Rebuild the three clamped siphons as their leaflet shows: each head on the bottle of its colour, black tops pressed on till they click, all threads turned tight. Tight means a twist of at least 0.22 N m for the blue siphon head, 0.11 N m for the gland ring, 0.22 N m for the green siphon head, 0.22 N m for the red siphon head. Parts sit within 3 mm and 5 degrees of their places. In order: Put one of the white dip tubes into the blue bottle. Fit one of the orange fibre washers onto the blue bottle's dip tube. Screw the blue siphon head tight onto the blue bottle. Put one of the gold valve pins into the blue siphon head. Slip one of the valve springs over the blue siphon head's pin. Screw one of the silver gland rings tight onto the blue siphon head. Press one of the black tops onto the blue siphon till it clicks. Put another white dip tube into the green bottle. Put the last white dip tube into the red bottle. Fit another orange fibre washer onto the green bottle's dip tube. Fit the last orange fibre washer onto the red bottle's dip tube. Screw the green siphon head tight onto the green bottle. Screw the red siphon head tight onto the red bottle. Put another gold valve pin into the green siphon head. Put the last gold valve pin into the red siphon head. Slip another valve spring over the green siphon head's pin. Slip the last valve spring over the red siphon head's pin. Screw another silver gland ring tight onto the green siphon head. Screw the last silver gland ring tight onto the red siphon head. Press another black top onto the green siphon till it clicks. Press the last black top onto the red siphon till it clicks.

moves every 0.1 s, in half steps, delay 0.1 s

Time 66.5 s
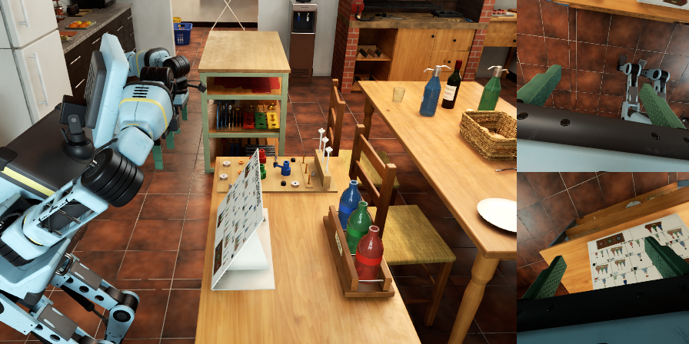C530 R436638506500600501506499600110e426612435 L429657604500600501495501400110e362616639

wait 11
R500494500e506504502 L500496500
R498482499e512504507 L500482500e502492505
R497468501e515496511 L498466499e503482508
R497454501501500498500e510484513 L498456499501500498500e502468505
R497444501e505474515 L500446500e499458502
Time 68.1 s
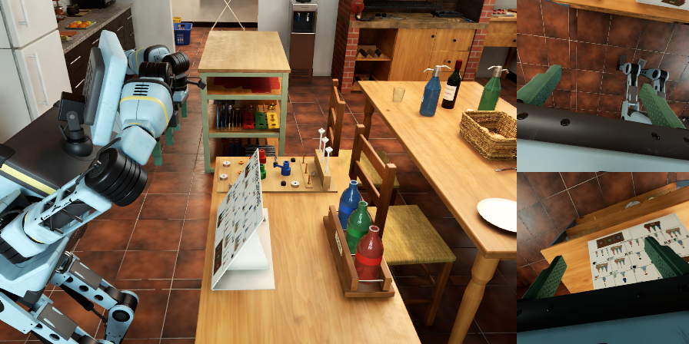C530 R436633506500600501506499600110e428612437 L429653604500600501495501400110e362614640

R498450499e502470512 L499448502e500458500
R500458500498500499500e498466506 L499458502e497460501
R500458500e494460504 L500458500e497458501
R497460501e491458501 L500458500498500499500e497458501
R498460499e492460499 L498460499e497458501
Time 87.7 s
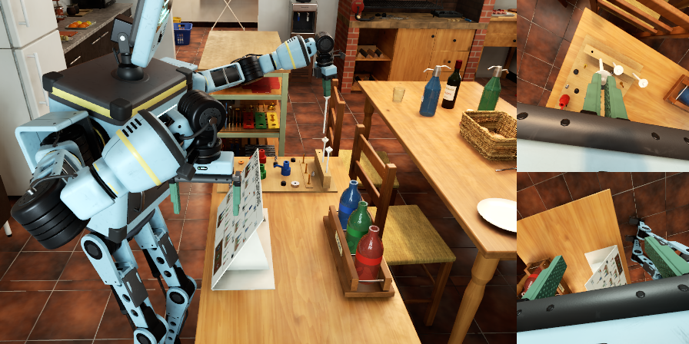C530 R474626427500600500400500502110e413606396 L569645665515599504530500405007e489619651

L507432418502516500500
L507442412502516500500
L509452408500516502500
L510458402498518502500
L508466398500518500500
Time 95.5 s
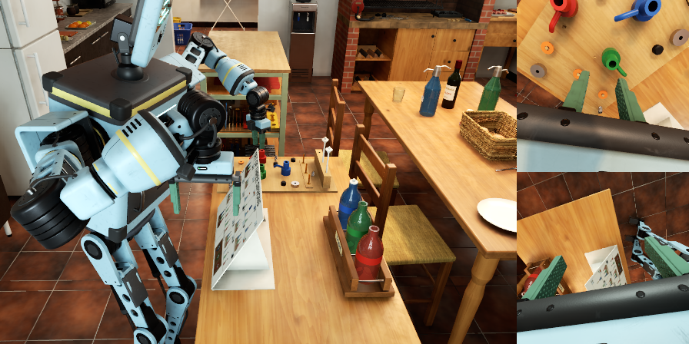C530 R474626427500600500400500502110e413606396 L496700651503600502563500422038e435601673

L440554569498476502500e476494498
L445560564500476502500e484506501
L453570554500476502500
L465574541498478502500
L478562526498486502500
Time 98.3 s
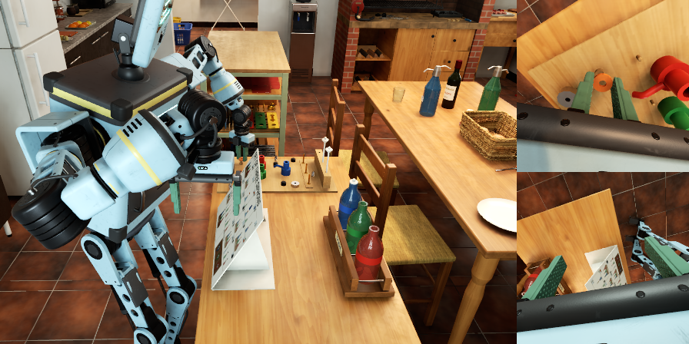C530 R475626427500600500400500502110e414606396 L481724669500600500581500442026e438606674

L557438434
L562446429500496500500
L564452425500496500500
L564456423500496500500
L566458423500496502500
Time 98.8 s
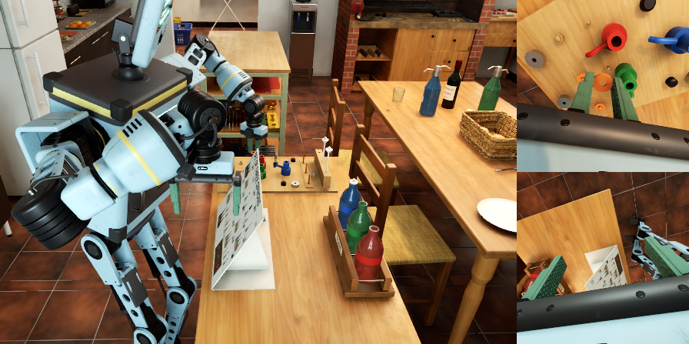C530 R474626427500600500400500502110e414606396 L498707649500600500584500445026e443607673

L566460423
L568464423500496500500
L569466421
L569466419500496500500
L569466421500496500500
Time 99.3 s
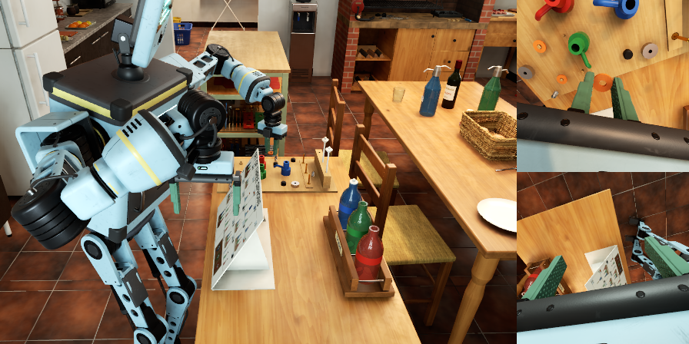C530 R474626427500600500400500502110e414606396 L515697630500600500585500448026e457615671

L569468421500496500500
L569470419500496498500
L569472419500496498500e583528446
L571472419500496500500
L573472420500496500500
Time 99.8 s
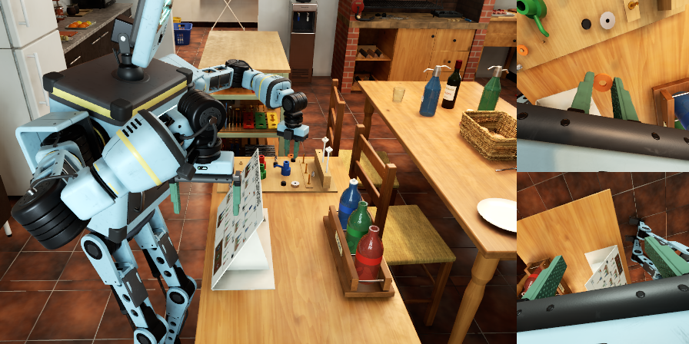C530 R475626427500600500400500502110e414606396 L534689608500600500587500451026e478626660

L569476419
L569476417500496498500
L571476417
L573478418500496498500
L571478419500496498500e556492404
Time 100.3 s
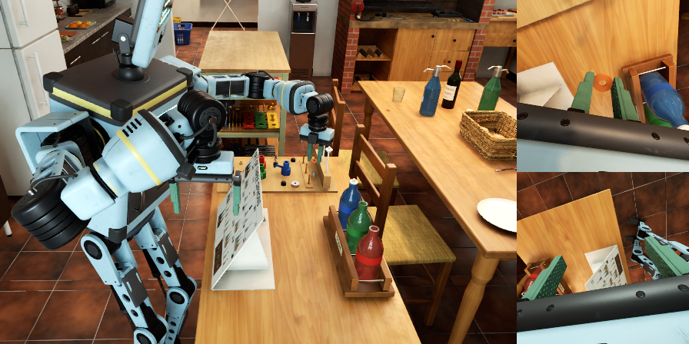C530 R474626427500600500400500502110e414606396 L556681583499600500589500455026e502630633

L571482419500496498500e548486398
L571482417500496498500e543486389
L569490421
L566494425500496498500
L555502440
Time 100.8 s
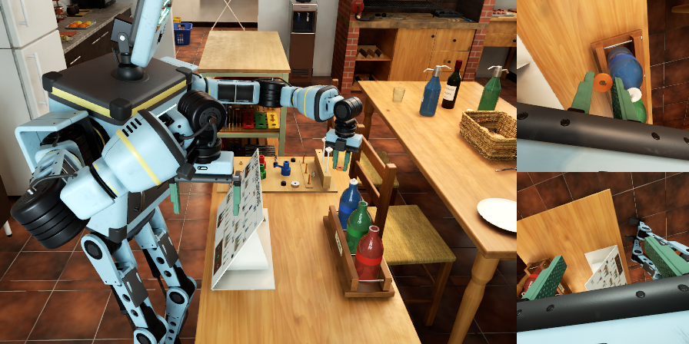C530 R475627427500600500400500502110e413606396 L574677562499600500591501458026e513627602

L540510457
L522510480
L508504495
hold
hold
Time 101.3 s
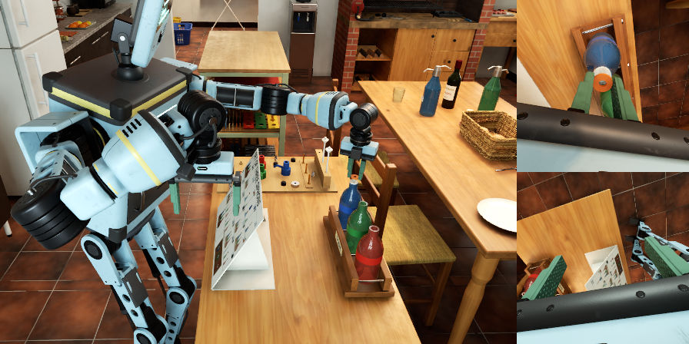C530 R474626427500600500400500502110e413606396 L581678554500600500591500459026e514625590

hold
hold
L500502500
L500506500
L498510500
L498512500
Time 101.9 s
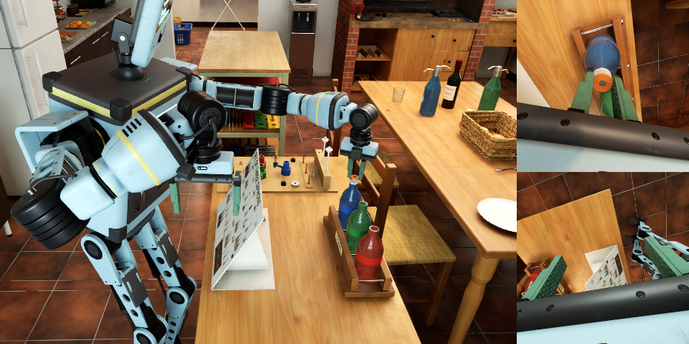C530 R474626427500600500400500502110e413606396 L582679554500600500591500459026e514626590

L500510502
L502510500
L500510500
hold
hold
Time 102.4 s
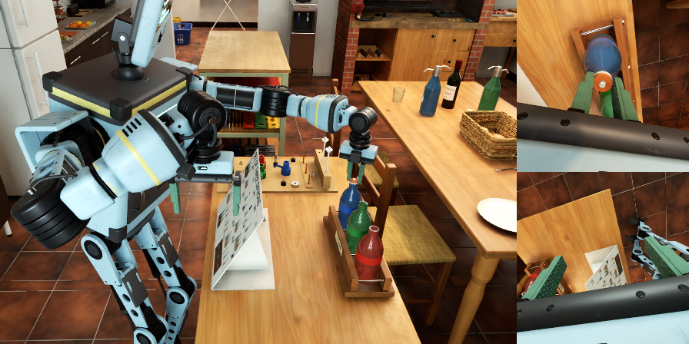C530 R474626427500600500400500502110e413606396 L581682554500600500591500459026e514627590

L500502500500500500512
hold
hold
hold
hold
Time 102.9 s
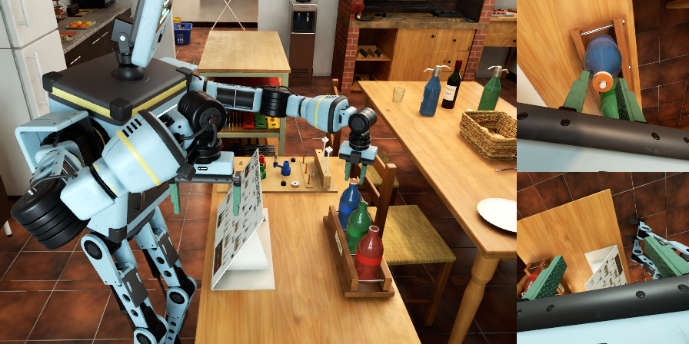C530 R475626427500600500400500502110e413606396 L581682554500600500591500459038e514628590

L500500500
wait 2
L498480506
L493464515
L479468540500498500500
L462484567500494500500e490500604
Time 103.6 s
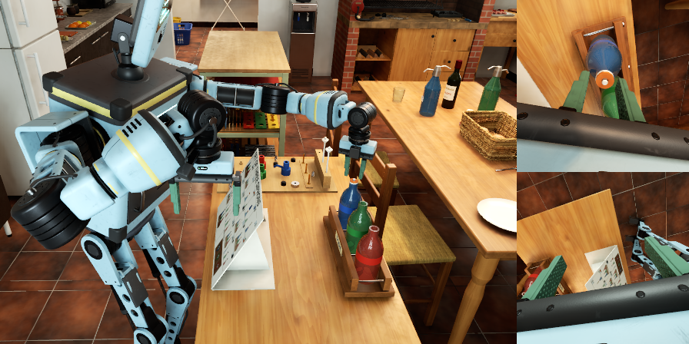C530 R474626427500600500400500502110e413606396 L580677556500600500591500459038e514626593

L455498589500492500500e480506621
L450506596500492502500e471510616
L448516594500492504500e463512607
L450516592500492502500
L450524594500492502500
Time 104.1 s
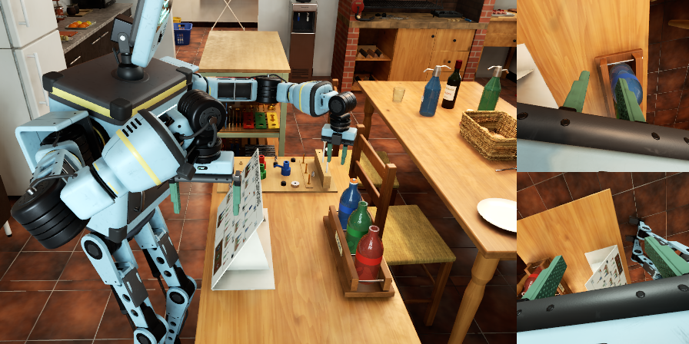C530 R475626427500600500400500502110e413606396 L568678580500600500594500466038e507628623

L450524594500492502500
L450526592500492500500
L450526592500492500500
L453530590500492502500
L453532590500492502500
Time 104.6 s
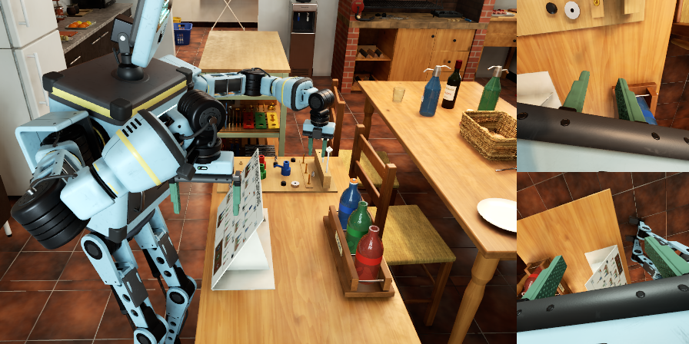C530 R474626427500600500400500502110e413606396 L553686608500600500596500474038e489629650

L453536590500492502500
L453536588500492500500
L453540586500492500500
L455542585498492500500
L457548583498494500500
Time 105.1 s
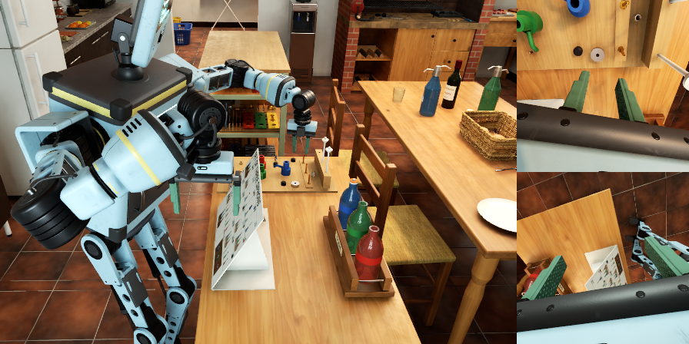C530 R474626427500600500400500502110e413606396 L541695629500600500598500480038e475625662

L457554581500492502500
L460560573500492502500
L467564562500492500500
L479556540
L490542521
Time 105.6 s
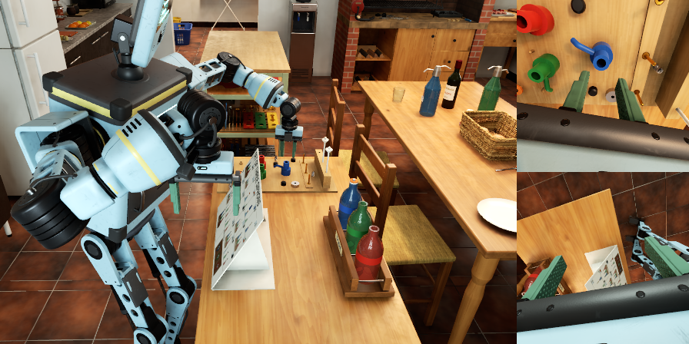C530 R474626427500600500400500502110e413606396 L530710649500600500599500487038e465621668

L498524506
hold
L500500500
hold
L500502500
L502518500
L504534502
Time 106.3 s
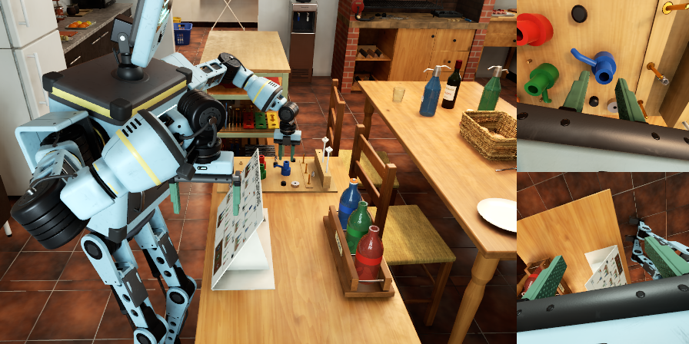C530 R474626427500600500400500502110e413606396 L530715650500600500599500487038e465622668

L504536502
L500528500
L500514500
L500504500
hold
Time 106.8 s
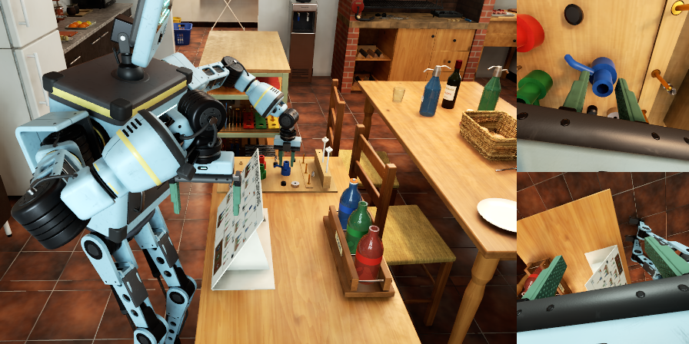C530 R475626427500600500400500502110e413606396 L530722651500600500599500487038e468625666

L500500500500500500463
hold
hold
hold
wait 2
L502474494
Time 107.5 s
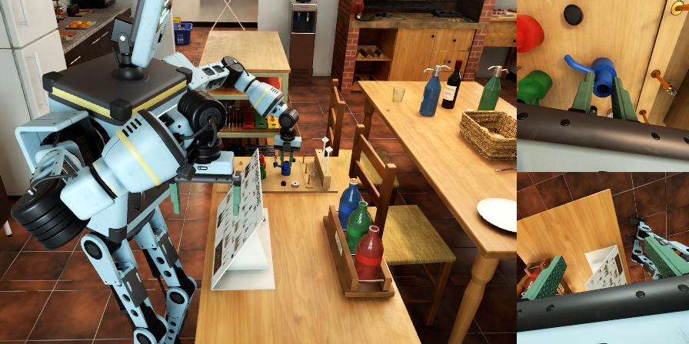C530 R474626427500600500400500502110e413606396 L530722651500600500599500487024e468625666

L507446487
L517426469500502500500
L526422450500504500500
L533426436500504500500
L536434431500504502500
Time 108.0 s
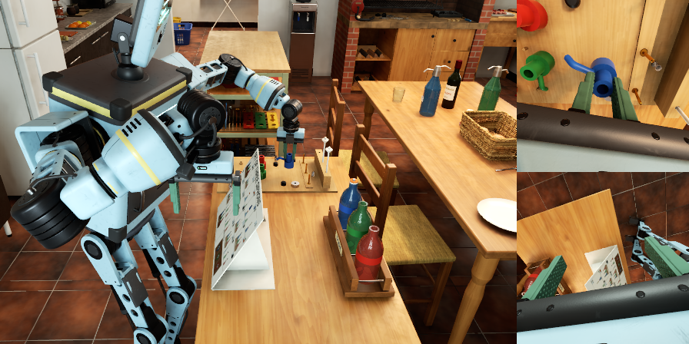C530 R474626427500600500400500502110e413606396 L534708644501600500599499486024e467622667

L540438427500504500500
L540442425500504500500e546510472
L542446421500504500500
L543448419
L541454419502504500500
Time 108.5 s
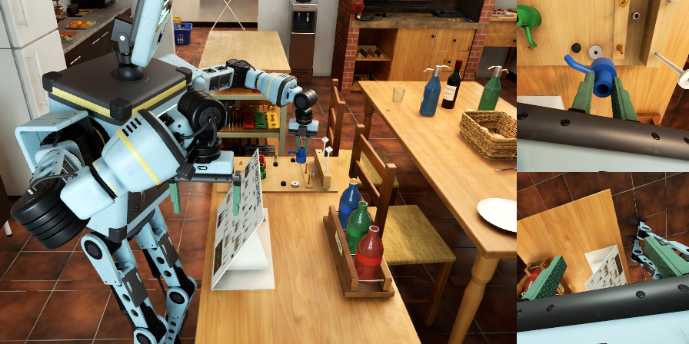C530 R474626427500600500400500502110e413606396 L545691624500600500598500482024e478625660

L543454419
L545456417500504500500
L545458415500504500500
L545460415500504498500
L543462415500504498500e554490428
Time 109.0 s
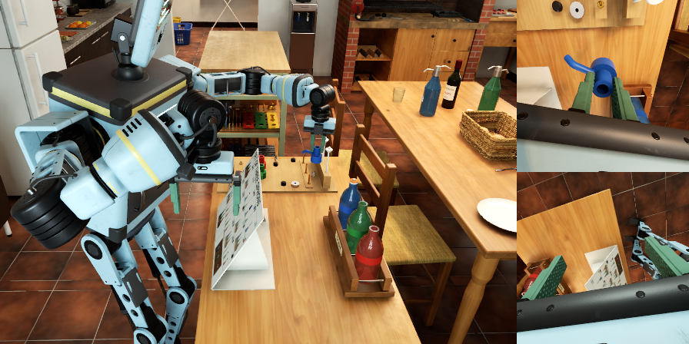C530 R474626427500600500400500502110e413606396 L557679601499600500598501479024e494628645

L543464413500504500500e552486422
L545464413500504500500e549486416
L545470413e543486409
L547470412500504498500
L547476412500504498500
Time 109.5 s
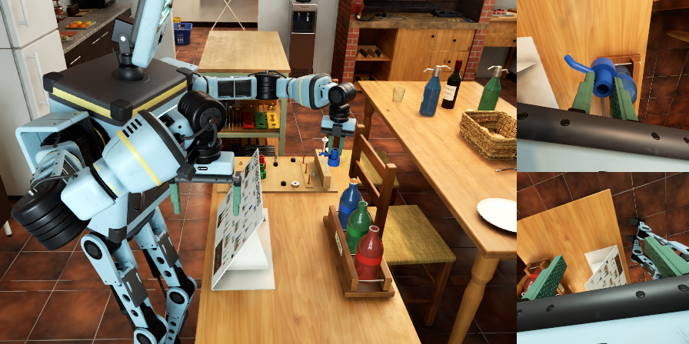C530 R475626427500600500400500502110e414606396 L569669578499600500597501476024e508625622

L543484417500504498500
L533498436
L521510460
L511510483
hold
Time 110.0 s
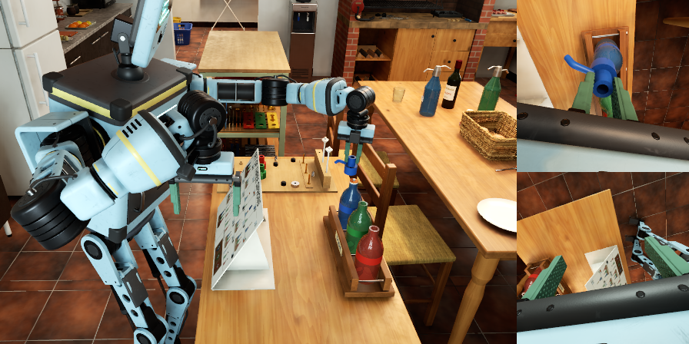C530 R475627427500600500400500502110e413606396 L579667559500600500596500473024e514621598

hold
L500500500
hold
L500500498
L502500496
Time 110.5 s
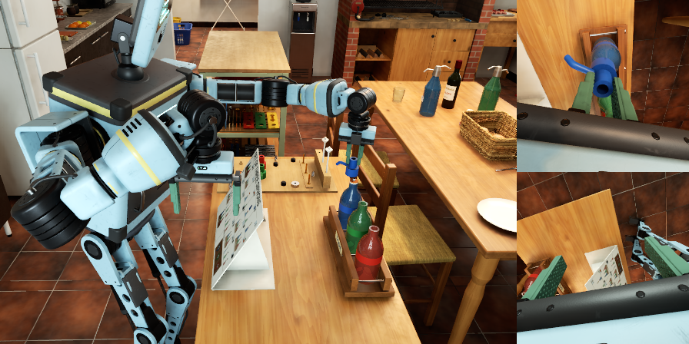C530 R474626427500600500400500502110e413606396 L579667558500600500596500473024e514621597

L503502492
L505504490
L505504490
L505502492
L505502492
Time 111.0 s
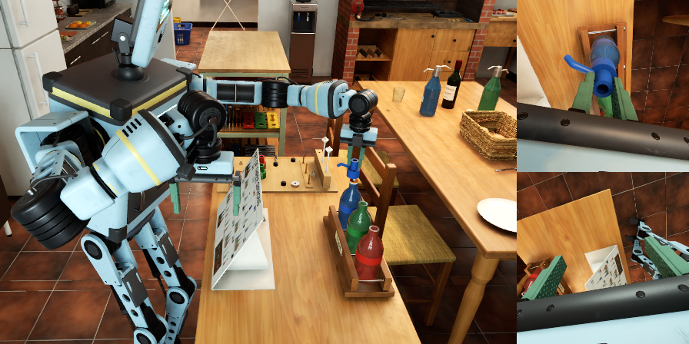C530 R474626427500600500400500502110e413606396 L580668556500600500596500473024e514621594

L503504490
L503506492
L502508494
L502510496
L502510498500494500500
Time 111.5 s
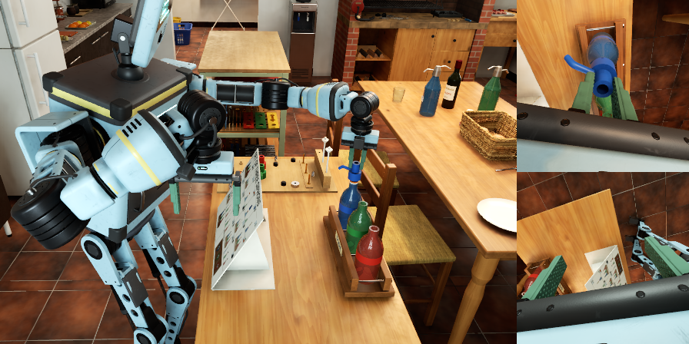C530 R474626427500600500400500502110e413606396 L581669554500600500596500473024e514622591

L500510500500482500500
L500510500500456500500
L500510500500430500500
L500510500498418502500
L500512500498422502500e500502502
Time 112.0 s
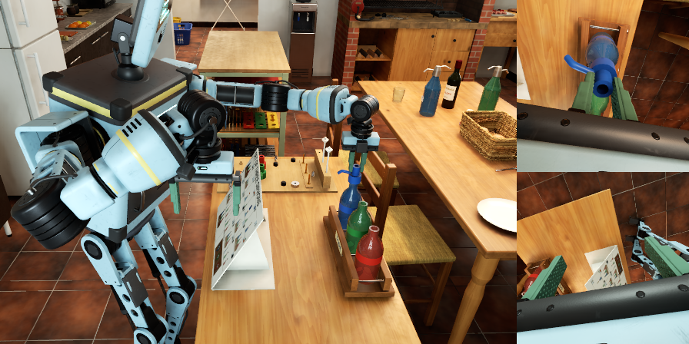C530 R474626427500600500400500502110e413606396 L581672554500600500600500505024e514623590

L500516500500438500500
L502520500502458500500
L502524500502478500500
L500506500
L502506500
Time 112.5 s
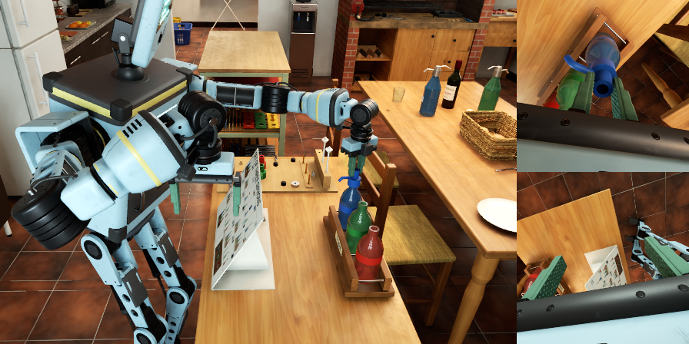C530 R474626427500600500400500502110e413606396 L581675554500600500586500552024e514624590

hold
hold
hold
hold
hold
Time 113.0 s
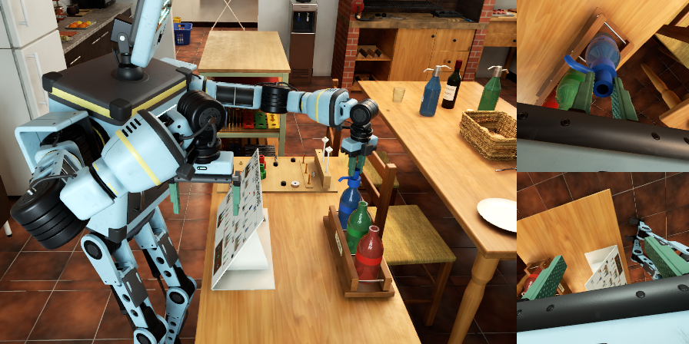C530 R474626427500600500400500502110e413606396 L581675554500600500585500552024e514624590

hold
hold
hold
hold
hold
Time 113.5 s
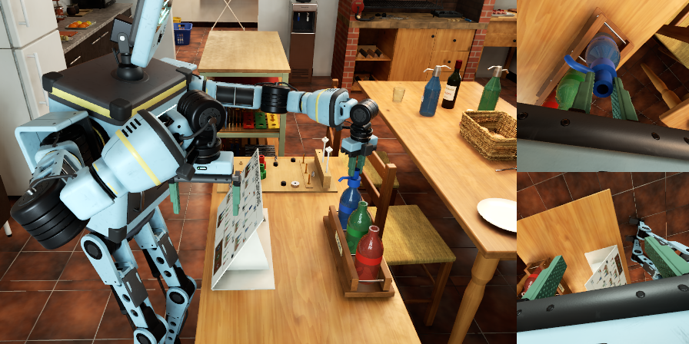C530 R474626427500600500400500502110e413606396 L581675554500600500585500552024e514624590

hold
hold
hold
hold
L502506500500544498500
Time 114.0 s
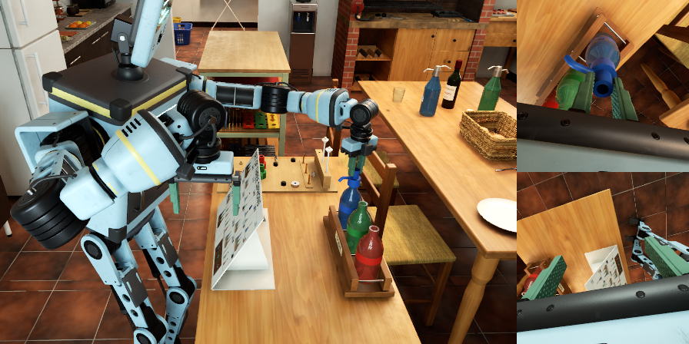C530 R474626427500600500400500502110e413606396 L581675554500600500585500552024e514624590

L502506500500590498500
L502506500500608498500
L502506500500608498500
L502506500500608498500
L500506500500608498500e500496506
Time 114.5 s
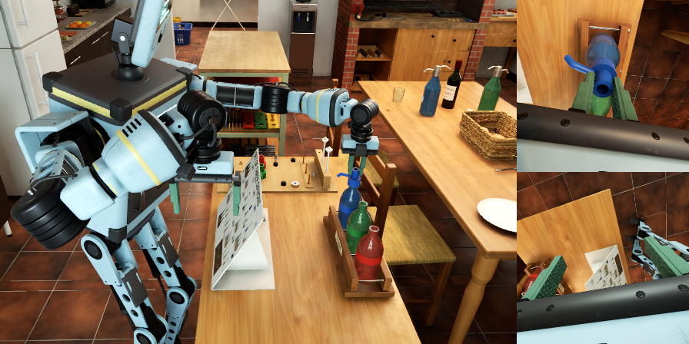C530 R474626427500600500400500502110e413606396 L581675554499600500599501483024e514624589

L500506500500608498500
L500506500500610498500
L500506500500610498500
L500506500500608498500
L500506500500608498500
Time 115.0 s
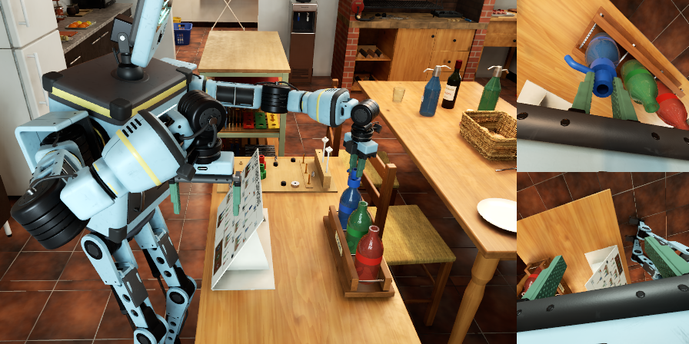C530 R475626427500600500400500502110e413606396 L582675554499600500539501408024e514623589

L500506502500610498500e501498512
L498506502500608498500
L498506502500608498500
L498504502500608498500
L500504502500610498500
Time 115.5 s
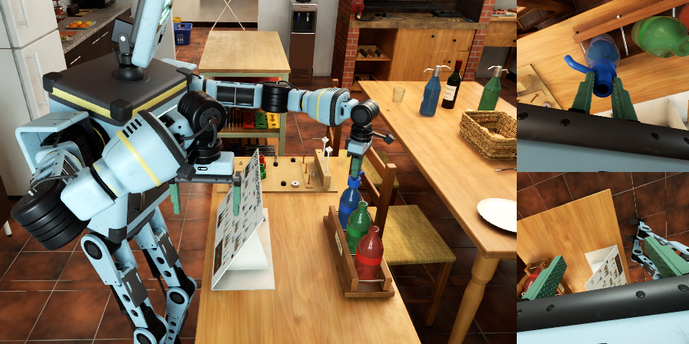C530 R475626427500600500400500502110e414606396 L582675553500600500436500423024e514623590

L500504504500610498500
L500504504500610498500e500496506
L500504504500608498500
L500504504500608498500
L500504504500608498500
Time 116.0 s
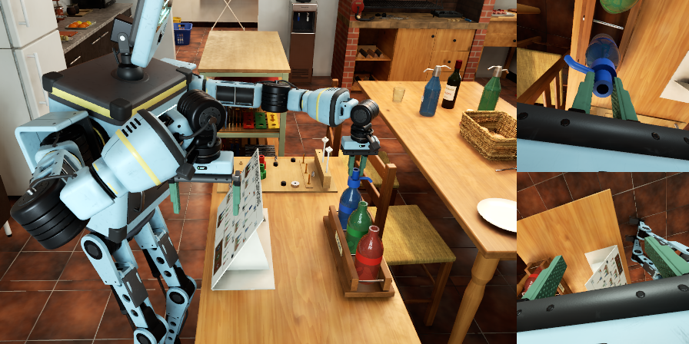C530 R474626427500600500400500502110e413606396 L581675553499600500400499504024e514622589

L500504504500608498500
L502504504500608498500
L502504504500608498500e501496510
L502504504500606496500
L502504504500608496500
